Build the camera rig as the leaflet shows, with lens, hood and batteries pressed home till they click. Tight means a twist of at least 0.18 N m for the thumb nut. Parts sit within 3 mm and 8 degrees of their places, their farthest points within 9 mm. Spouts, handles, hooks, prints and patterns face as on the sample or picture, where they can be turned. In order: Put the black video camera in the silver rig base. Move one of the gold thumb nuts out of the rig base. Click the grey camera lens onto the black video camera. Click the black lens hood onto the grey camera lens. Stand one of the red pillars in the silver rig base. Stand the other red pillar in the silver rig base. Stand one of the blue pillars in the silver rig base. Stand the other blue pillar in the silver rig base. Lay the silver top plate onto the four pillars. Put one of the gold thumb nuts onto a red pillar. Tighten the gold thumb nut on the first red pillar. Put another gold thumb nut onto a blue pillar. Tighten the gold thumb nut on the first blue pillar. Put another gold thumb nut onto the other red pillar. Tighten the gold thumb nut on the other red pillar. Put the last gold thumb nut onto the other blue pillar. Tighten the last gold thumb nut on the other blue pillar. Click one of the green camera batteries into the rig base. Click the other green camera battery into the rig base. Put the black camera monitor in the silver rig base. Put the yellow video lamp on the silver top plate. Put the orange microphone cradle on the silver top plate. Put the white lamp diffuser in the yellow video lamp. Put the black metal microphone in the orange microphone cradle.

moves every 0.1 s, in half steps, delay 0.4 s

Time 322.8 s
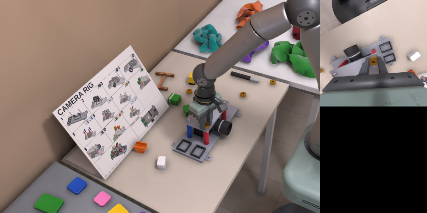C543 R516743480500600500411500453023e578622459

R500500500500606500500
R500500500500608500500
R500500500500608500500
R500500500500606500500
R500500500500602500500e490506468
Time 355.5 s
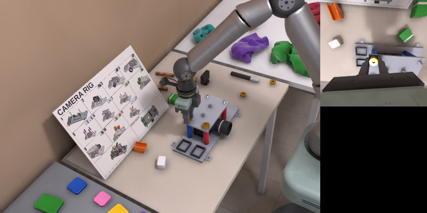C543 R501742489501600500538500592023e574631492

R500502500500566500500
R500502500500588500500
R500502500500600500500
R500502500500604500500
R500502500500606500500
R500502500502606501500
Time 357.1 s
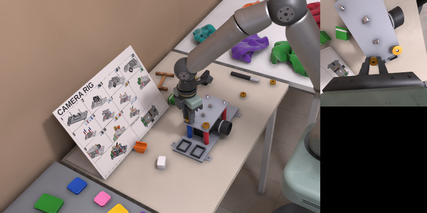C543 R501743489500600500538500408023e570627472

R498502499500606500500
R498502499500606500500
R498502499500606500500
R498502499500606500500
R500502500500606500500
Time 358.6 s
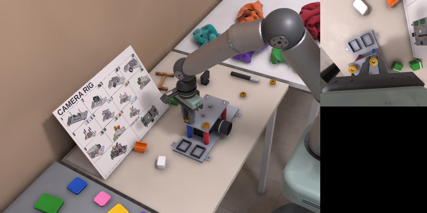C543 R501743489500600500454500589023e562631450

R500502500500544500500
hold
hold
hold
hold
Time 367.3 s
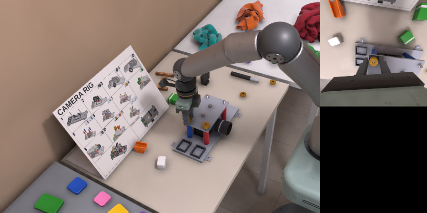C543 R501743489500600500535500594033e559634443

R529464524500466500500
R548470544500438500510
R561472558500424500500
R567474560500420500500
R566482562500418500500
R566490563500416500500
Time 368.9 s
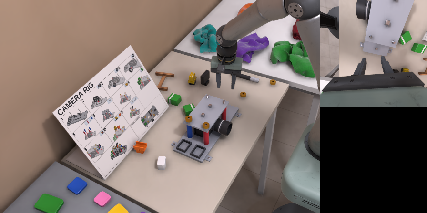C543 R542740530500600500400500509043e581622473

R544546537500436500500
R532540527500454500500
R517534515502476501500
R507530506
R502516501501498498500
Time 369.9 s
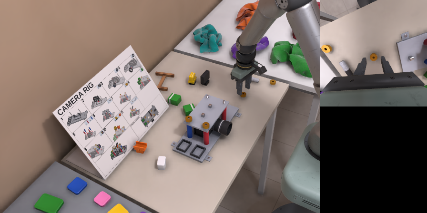C543 R559760545500600500426500433043e581629494

R498514499
R498530499
R500530500
R502522501
R500514500
R500510500
hold
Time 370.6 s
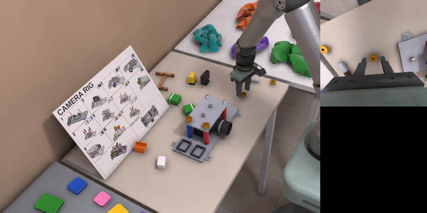C543 R559764544501600500426500433043e579632497

hold
R498500499500500500473
hold
R500500500
hold
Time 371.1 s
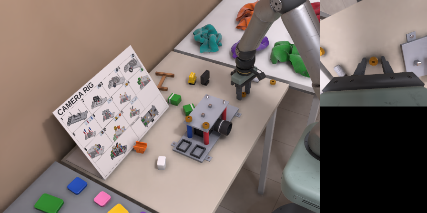C543 R559767545500600500426500433043e578633498

hold
hold
R500480500499500502490
R499458498500496500500
R494448486499472498500
R485448473497444497500e519474462
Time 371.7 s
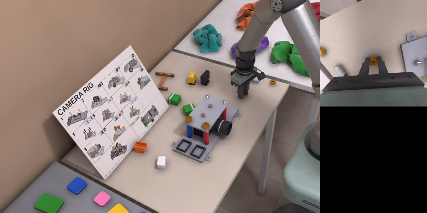C543 R559767545500600500426500433023e578633498

R481448464495424496500
R476448458495412496500
R476448458495406496500
R479448457495406495500
R477450456495408495500
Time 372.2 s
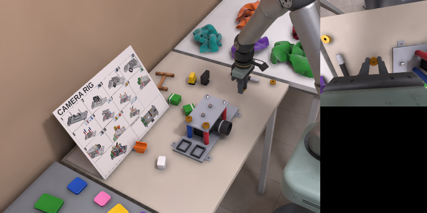C543 R556754539502600498456499410023e584626489

R475456456493408496500
R476474458495406496500
R476492465496406499500
R482500474495406503500
R489502487495406505500
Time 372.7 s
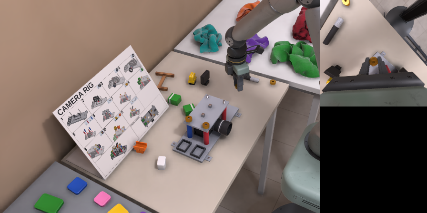C543 R550740527508600498543495410023e591620480

R492500492496406507500
R492500490496408507500
R492500490496406505500
R490498491496408505500
R487496486496420505500
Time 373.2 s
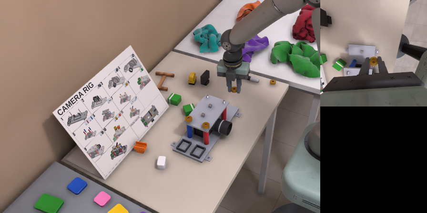C543 R546739521506600502598495479023e594619479

R481492478496436505500
R463484467498464501500
R453478460
R465494470
R485512486
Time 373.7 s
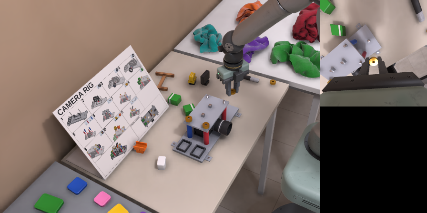C543 R542738517500600501584500555023e598618479

R495514495
hold
R500500500
hold
hold
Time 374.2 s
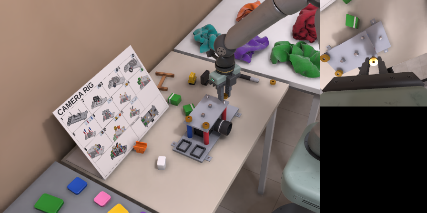C543 R535738510500600500581500558023e595619478

hold
R499508502500498500500
R499514502
R500516500
R501514498
R500514500
R499512502
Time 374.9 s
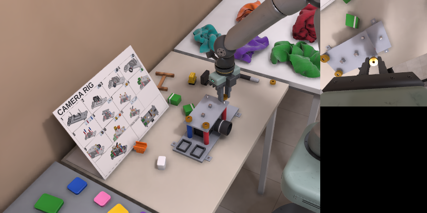C543 R535739510500600500581500559023e594619479

R500508500
hold
hold
R502504501500534500500
R502504501500568500500
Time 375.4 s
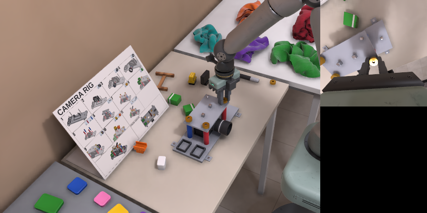C543 R535742510500600500581500559023e593620481

R502504501500590500500
R502504501500602500500
R500504500500608500500
R500504500500610500500
R500502500500610500500
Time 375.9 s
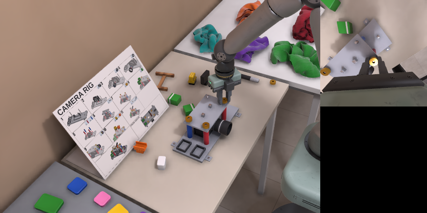C543 R535742510500600500598500520023e592620479

R500502500500612500500
R500502500500610500500
R500502500500610500500
R500502500500610500500
R500502500500610500500
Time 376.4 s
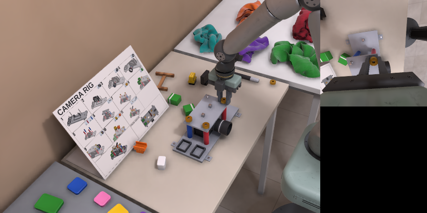C543 R535742510500600500567500426023e589620476

R500502500500610500500
R500502500500610500500
R500502500500610500500e484502483
R500502500500610500500
R499502502500610500500
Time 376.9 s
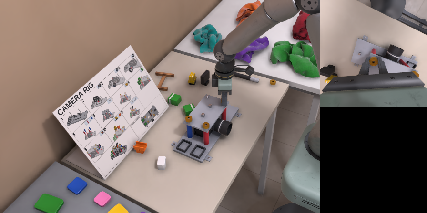C543 R535742510500600500470500405023e587620472

R499502502500610500500
R499502502500610500500
R499502502500610500500
R499502502500610500500
R499502502500610500500
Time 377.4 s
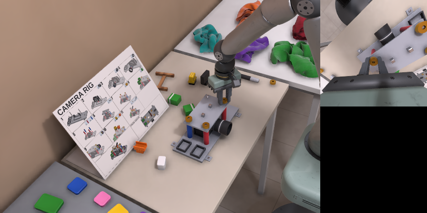C543 R535742510500600500402500478023e584620468

R499502502500610500500
R501502502500610500500
R501502502500610500500
R501502502500610500500
R501502502500610500500
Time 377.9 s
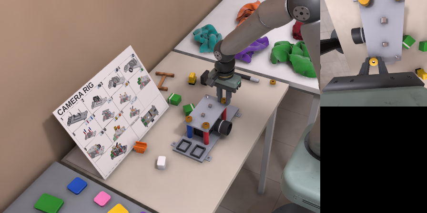C543 R535742510500600499432500573023e580621464

R501500502500608500500
R502500501500598500500e477510471
R502500501501580498510
R502500501501546498500
hold
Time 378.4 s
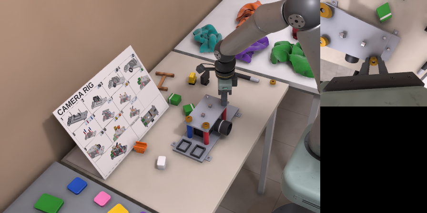C543 R535742510499600500528501596023e576622458

hold
hold
hold
R500500500500468500500
R498500499500434500500
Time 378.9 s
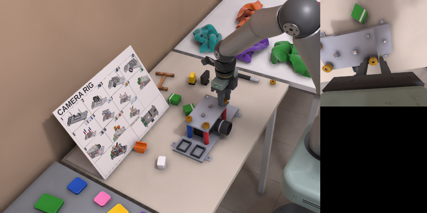C543 R535742510500600500561500579033e573623454

R499500502500412500500
R500500500500400500500
R500500500500396500500
R500500500500394500500
R500500500500392500500
R500500500500394500500
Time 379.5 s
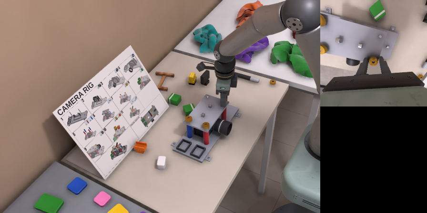C543 R535743510500600500503500600033e577622459

R501500498498394499500
R500500500498394499500
R500500500500392500500
R500500500500392500500
R500500500500394500500
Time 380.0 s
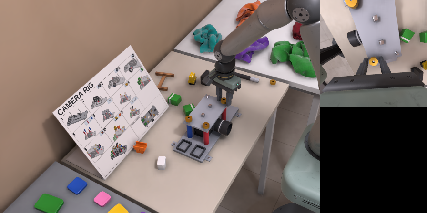C543 R535743510500600500416500555033e581620465

R500500500500394500500
R500500500500394500500
R502500501500394500500
R502500501500394500500
R500500500500394500500
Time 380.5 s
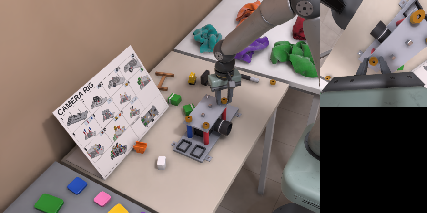C543 R535743510500600500410500457033e584620469

R500500500500392500500
R500500500500392500500
R500500500500394500500
R499500502500394500500
R500500500500394500500
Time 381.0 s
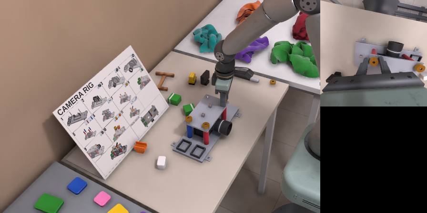C543 R535743510500600500490500400033e587619473

R500500500500392500500
R500500500500394500500
R500500500500396500500
R500500500500406500500
R500500500500424500467
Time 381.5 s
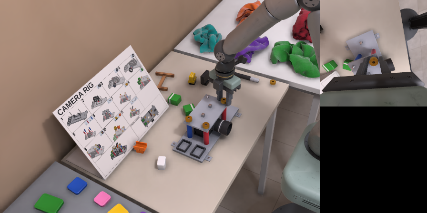C543 R535743510500600500580500440033e590619477

R500500500500458500500
R500500500500486500500
hold
hold
hold
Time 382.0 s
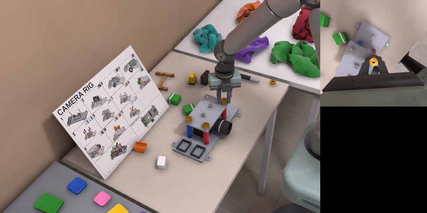C543 R535742510500600500599500511023e591620480

R500500500500532500500
R500500500500566500500
R500500500500588500500
R500500500500602500500
R500500500500606500500
R500500500500606500500e487500480
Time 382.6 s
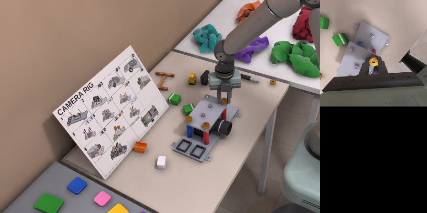C543 R535743510500600500599500488023e591620479

R500500500500606500500
R500500500500608500500
R500500500500608500500
R500500500500606500500
R500500500500608500500
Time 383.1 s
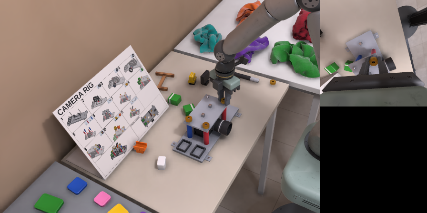C543 R535743510500600500544500410023e588620474

R500500500500608500500
R499500502500606500500
R499500502500608500500
R499500502500608500500
R499500502500608500500
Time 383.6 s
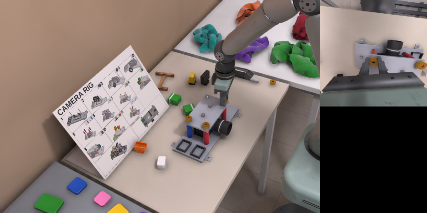C543 R535743510500600500445500416023e586620471

R499500502500606500500
R499500502500608500500
R499500502500608500500
R499500502500608500500
R501500502500606500500
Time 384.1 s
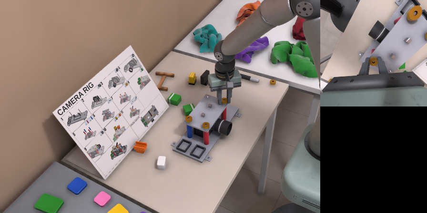C543 R535743510500600500400500504023e583620467

R501500502500606500500
R501500502500608500500
R501500502500608500500
R501500502500608500500e479508471
R501500502500606500500
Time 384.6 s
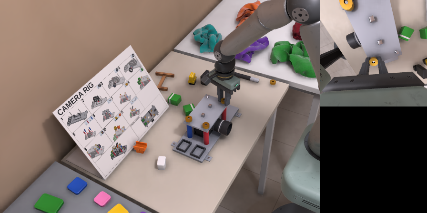C543 R535743510500600500452500588023e580621463

R502500501500592500500
R502500501501574498510
R502500501501544498500
R500500500500516500500
R500502500
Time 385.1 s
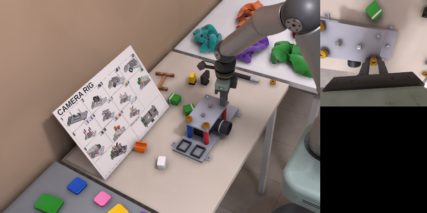C543 R535743510499600500546500589023e575623456

hold
hold
hold
R500500500500468500500
R500500500500434500500
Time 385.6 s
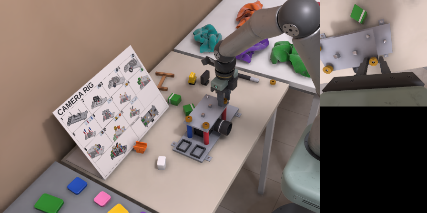C543 R535743510499600500563500577033e573624454

R500498500500412500500
R500500500500400500500
R500500500500394500500
R500500500500394500500
R500500500500394500500
R500500500500394500500
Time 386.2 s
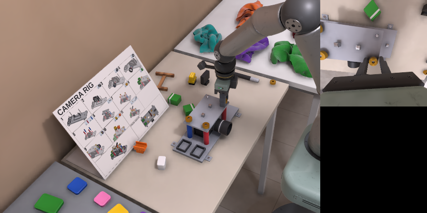C543 R535743510500600500515500599033e577622459

R501500498500394500500
R501500498500394500500
R500500500500394500500
R500500500500394500500
R500500500500394500500
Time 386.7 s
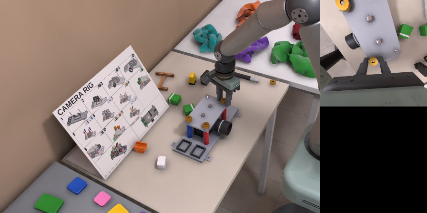C543 R535743510500600500424500565033e581621465

R502500501500394500500
R500500500500394500500
R500500500501394498500
R500500500501394498500
R500500500500394500500
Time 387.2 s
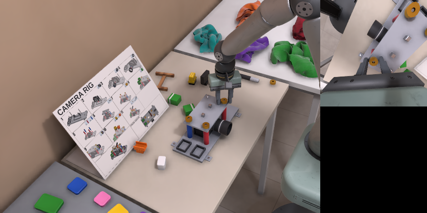C543 R535743510500600500405500469033e584620469

R499498502500394500500
R499500502500394500500
R500500500500394500500
R500500500500394500500
R500500500500394500500
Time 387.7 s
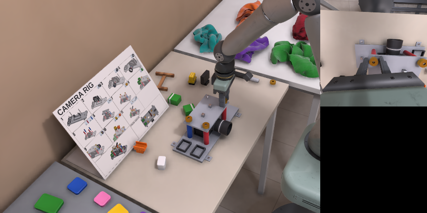C543 R535743510500600500477500403033e587620473

R500500500500394500500
R500500500500394500500
R500500500500394500500
R500500500500394500500
R500500500500394500500
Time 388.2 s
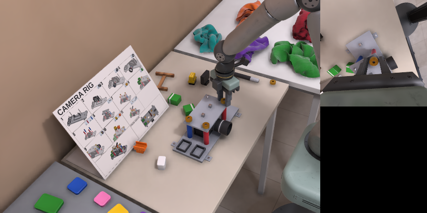C543 R535743510500600500571500429033e589620477

R500500500500394500500
R500500500500396500500e504500507
R500500500500408500500
R498500499500424500467
R500500500500456500500
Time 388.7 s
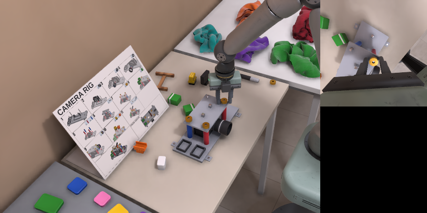C543 R535743510500600500597500523033e592620481

hold
hold
hold
hold
R502500501500532500500
